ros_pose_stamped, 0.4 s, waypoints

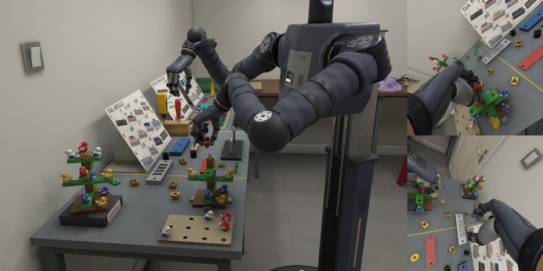R 420 -301 1131, 0 0 -100, 88 47 0, 38, tips 15 20 124, 24 73 125, 6 73 126, -10 41 66, -21 39 60. L 394 -88 999, 0 -1 -100, -82 57 -1, 14, tips 15 -31 124, 24 -60 125, 6 -61 125, -10 -43 56, -22 -42 51. Base. Camera 717 947 1374, -28 -91 -31, -95 30 -3
right_pose: {position: {x: 0.4196, y: -0.3008, z: 1.1312}, orientation: {x: -0.516, y: -0.857, z: 0.001, w: 0.002}}
right_gripper: {position: 0.0376}
right_thumb: {thumb_x: 0.0148, thumb_y: 0.0203, thumb_z: 0.1243}
right_index: {index_x: 0.0240, index_y: 0.0727, index_z: 0.1254}
right_middle: {middle_x: 0.0064, middle_y: 0.0732, middle_z: 0.1256}
right_ring: {ring_x: -0.0098, ring_y: 0.0405, ring_z: 0.0660}
right_little: {little_x: -0.0214, little_y: 0.0386, little_z: 0.0596}
left_pose: {position: {x: 0.3944, y: -0.0876, z: 0.9988}, orientation: {x: -0.462, y: 0.887, z: -0.003, w: 0.001}}
left_gripper: {position: 0.0144}
left_thumb: {thumb_x: 0.0149, thumb_y: -0.0314, thumb_z: 0.1242}
left_index: {index_x: 0.0240, index_y: -0.0604, index_z: 0.1252}
left_middle: {middle_x: 0.0059, middle_y: -0.0611, middle_z: 0.1251}
left_ring: {ring_x: -0.0105, ring_y: -0.0429, ring_z: 0.0559}
left_little: {little_x: -0.0218, little_y: -0.0416, little_z: 0.0512}
base: {forward: 0.0000, left: 0.0000, turn_left: 0.000}

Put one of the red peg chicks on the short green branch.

right_pose: {position: {x: 0.4197, y: -0.3008, z: 1.1312}, orientation: {x: -0.516, y: -0.857, z: 0.001, w: 0.001}}
right_gripper: {position: 0.0381}
right_thumb: {thumb_x: 0.0149, thumb_y: 0.0195, thumb_z: 0.1243}
right_index: {index_x: 0.0241, index_y: 0.0734, index_z: 0.1254}
right_middle: {middle_x: 0.0065, middle_y: 0.0736, middle_z: 0.1255}
right_ring: {ring_x: -0.0098, ring_y: 0.0406, ring_z: 0.0662}
right_little: {little_x: -0.0211, little_y: 0.0386, little_z: 0.0596}
left_pose: {position: {x: 0.3748, y: -0.0915, z: 0.9558}, orientation: {x: -0.527, y: 0.850, z: 0.001, w: 0.001}}
left_gripper: {position: 0.0001}
left_thumb: {thumb_x: 0.0159, thumb_y: -0.0422, thumb_z: 0.1213}
left_index: {index_x: 0.0229, index_y: -0.0551, index_z: 0.1235}
left_middle: {middle_x: 0.0057, middle_y: -0.0561, middle_z: 0.1232}
left_ring: {ring_x: -0.0106, ring_y: -0.0426, ring_z: 0.0560}
left_little: {little_x: -0.0211, little_y: -0.0407, little_z: 0.0518}
base: {forward: -0.0001, left: 0.0000, turn_left: 0.000}
